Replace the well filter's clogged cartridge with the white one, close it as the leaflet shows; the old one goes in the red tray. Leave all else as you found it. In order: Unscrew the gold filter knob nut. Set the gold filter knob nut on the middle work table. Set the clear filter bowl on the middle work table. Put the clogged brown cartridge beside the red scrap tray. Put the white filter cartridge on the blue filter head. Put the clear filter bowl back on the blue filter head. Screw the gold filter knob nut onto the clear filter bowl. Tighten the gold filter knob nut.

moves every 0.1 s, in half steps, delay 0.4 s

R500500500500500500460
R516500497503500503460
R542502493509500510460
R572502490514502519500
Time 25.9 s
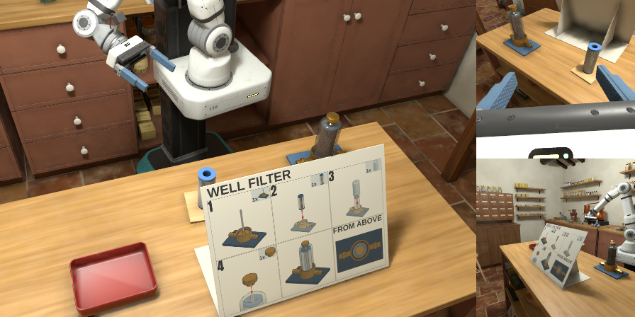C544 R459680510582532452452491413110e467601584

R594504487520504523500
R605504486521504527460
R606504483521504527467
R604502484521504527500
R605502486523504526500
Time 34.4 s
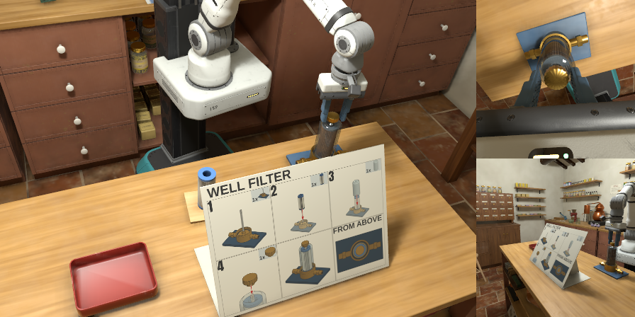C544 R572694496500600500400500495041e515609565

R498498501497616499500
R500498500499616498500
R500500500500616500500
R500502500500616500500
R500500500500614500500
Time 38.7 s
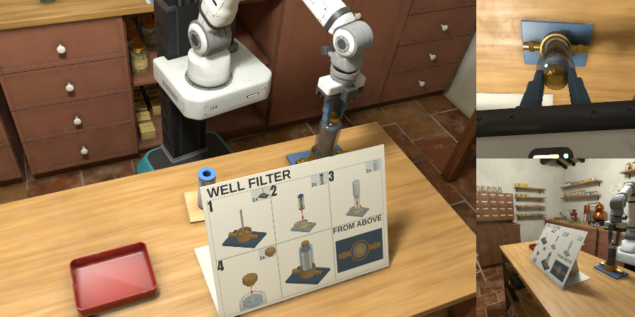C544 R571694496500600500583500555031e515609565

R502498499500384500500
R503498501502384499500
R503498501502384499500
R503498501503384501500
R503498501503384501500
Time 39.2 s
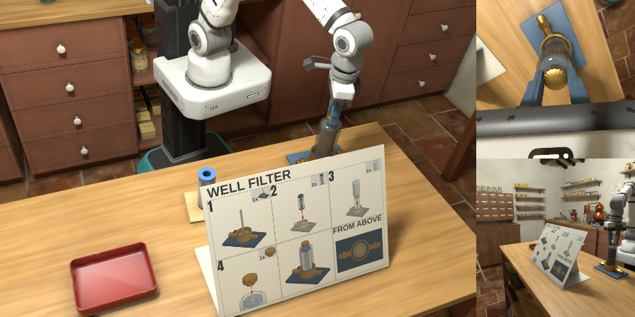C544 R571694496500600500494500600031e515609565

R503498501503384501500
R503498501503384501500
R503498501503384501500
R501498502501392502510
R501498502500432500500
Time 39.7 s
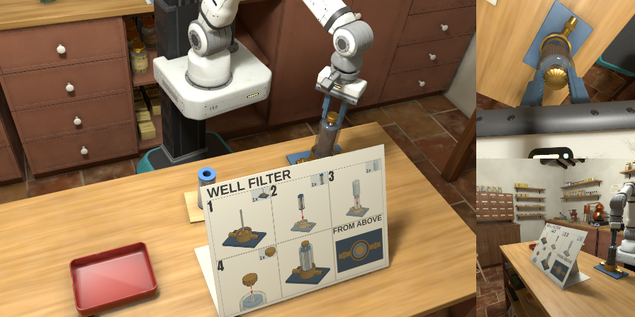C544 R571694496500600500410500545031e515609565

R501498502500474500500
hold
R500500500501500502500
hold
hold
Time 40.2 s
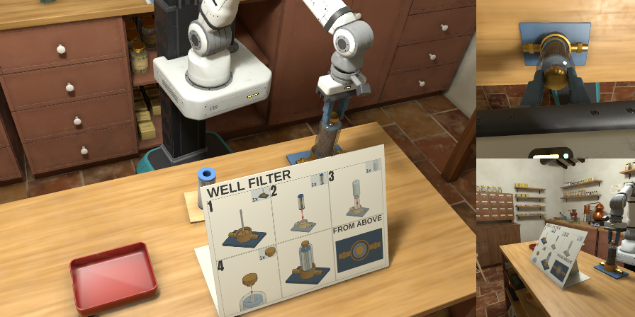C544 R572694496500600500410500456031e515609565

hold
R500500500500546500500
R500500500500592500500
R500500500500614500500
R498500501498616501500
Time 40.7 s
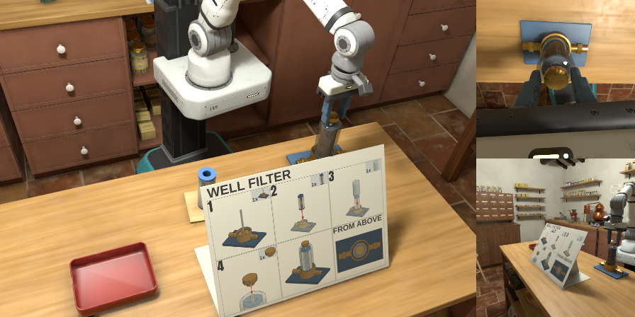C544 R572694496500600500411500454041e515609565

R498500501498616501500
R501498502497616499500
R500498500499616498500
R500500500500616500500
R500500500500616500500
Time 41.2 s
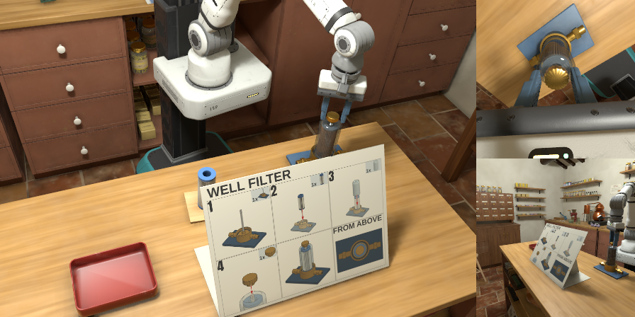C544 R572694496500600500403500526041e515609565

R500500500500616500500
R500498500500616500500
R500500500500616500500
R500500500498616501500
R498500501498616501500
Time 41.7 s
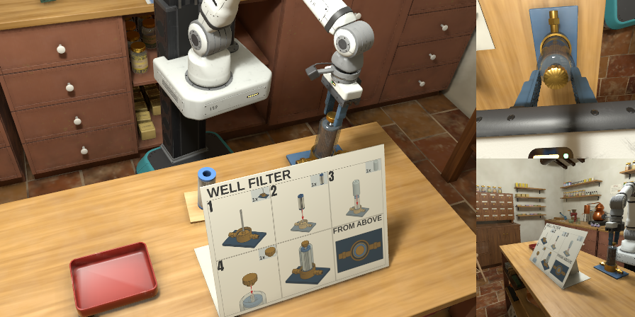C544 R572694496500600500474500597041e515609565

R500500500500614500500
R500500500499614498500
R500498500499616498500
R501498502500616500500
R500500500500616500500
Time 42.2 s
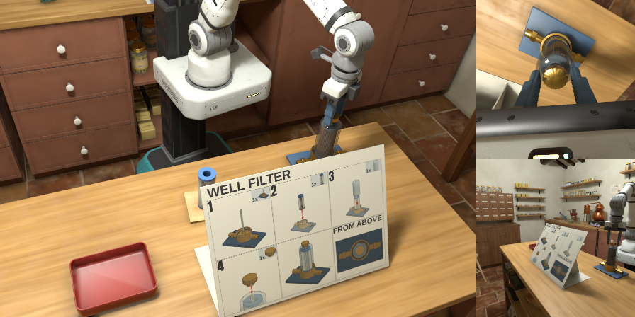C544 R572694496500600500571500570041e515609565

R500500500500616500500
R498498501498616501500
R500500500498616501500
R500500500499616498500
R500500500499608498500
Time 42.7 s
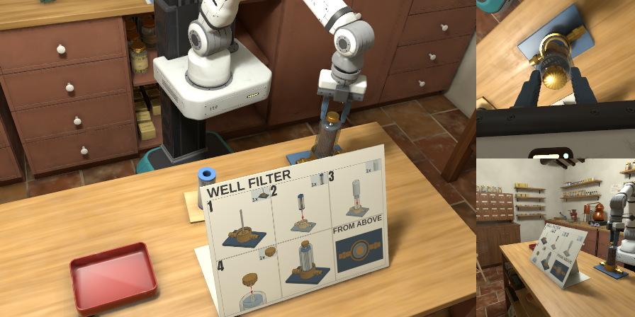C544 R572694496500600500597500474041e515609565

R500498500500568500500
R501500502500526500500
R500500500
R500500500500500500460
R500500500
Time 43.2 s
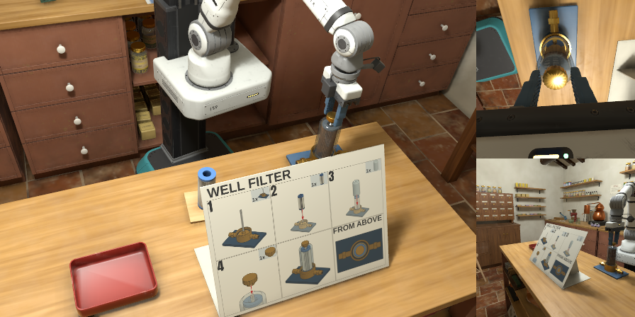C544 R572694496500600500527500404041e515609565

R500500500
hold
hold
hold
hold
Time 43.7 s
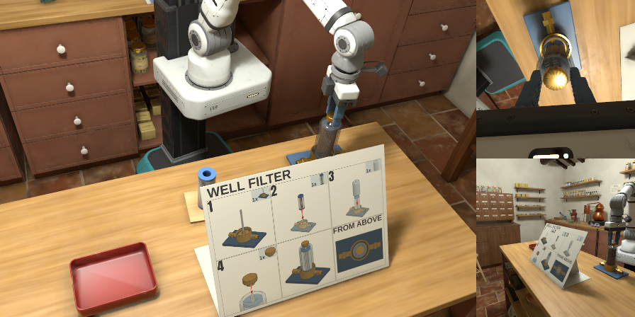C544 R572694496500600500516500401035e515609565

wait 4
R498496501
hold
hold
R498496501500454500500
R498496501500408500500
R498496501500386500500
R499496498500384500500
R499496498500384500500
R499496498500384500500
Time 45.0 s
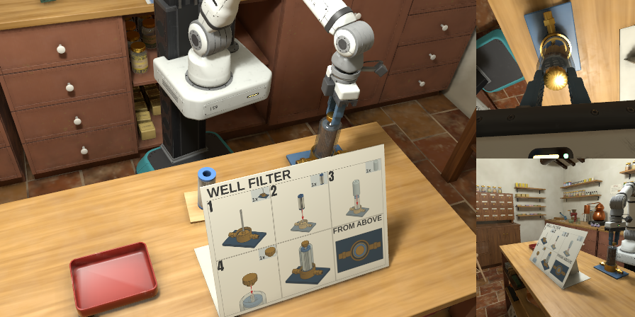C544 R572694496500600500519500402031e515609565

R499496498500384500500
R499496498501384502500
R499496498501384502500
R501496497501384502500
R501496497500384500500
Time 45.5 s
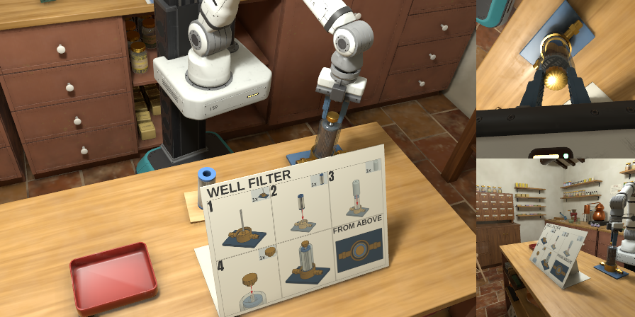C544 R572694496500600500594500465031e515608565

R502496499500384500500
R502496499500384500500
R502496499500384500500
R502496499500384500500
R502496499500384500500
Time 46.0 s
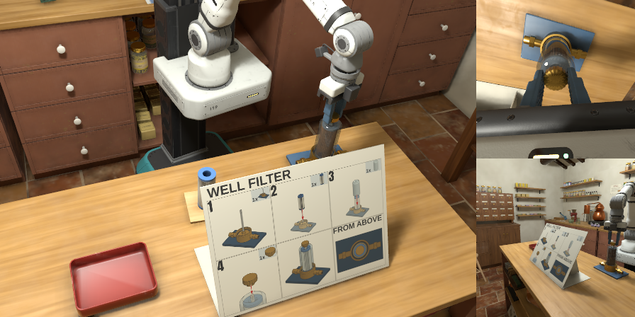C544 R571694496500600500570500571031e515609565

R503496501501384502500
R503496501501384502500
R503496501502384499500
R503496501502384499500
R503496501503384501500
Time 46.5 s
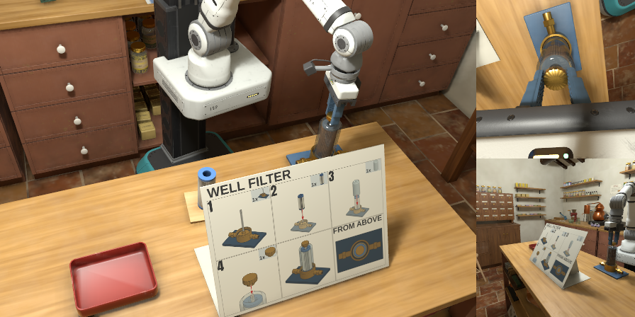C544 R571694496500600500473500596031e515608565

R501496502501384502500
R501496502501384502500
R501496502501392502510
R501496502501430502500
hold
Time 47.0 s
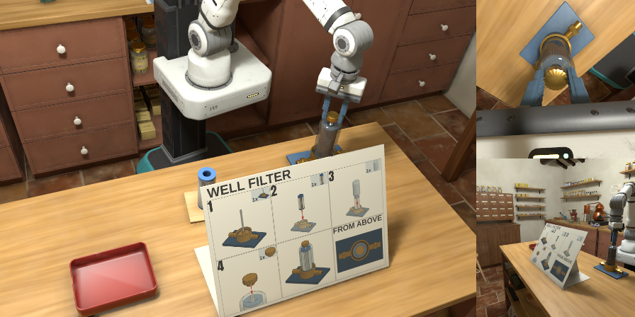C544 R572694496500600500403500525031e515609565

hold
R498502501500500500500
hold
hold
hold
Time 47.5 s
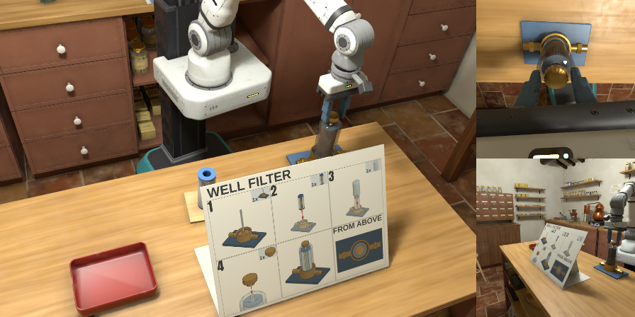C544 R572693496500600500411500454041e515608565

R500500500500546500500
R500498500500594500500
R500498500500614500500
R500500500500616500500
R500500500500616500500
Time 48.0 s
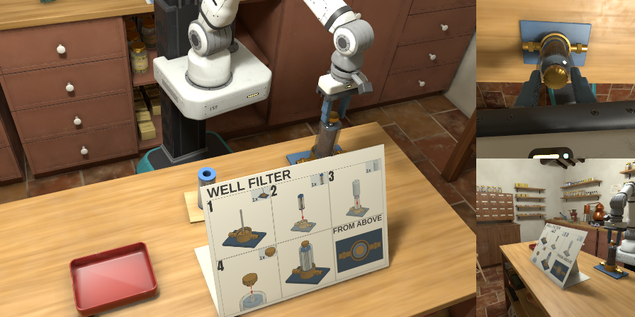C544 R572694496500600500411500454041e515608565

R500500500500616500500
R500498500498616501500
R500500500498616501500
R501500502499616498500
R500500500499616498500
